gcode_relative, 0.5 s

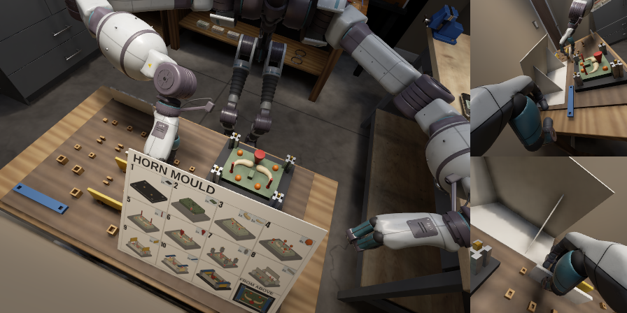R 800 -225 871, 8 -1 -100, 98 -21 8, 20, tips 21 38 154, 34 78 155, 9 79 155. L 930 301 956, 3 -13 -99, -26 96 -13, 8, tips 24 -38 133, 26 -79 135, 9 -54 93. Base. Camera 1135 -41 1494, -57 1 -82, -16 98 13

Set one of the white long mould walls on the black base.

T1 G91 G1 X0.0 Y0.0 Z0.0 A0.0 B0.0 C0.0 S0.0
T1 M100 (thumb) 0.2 9.7 0.0
T1 M100 (index) 0.1 -9.8 0.1
T1 M100 (middle) 0.0 -10.2 0.1
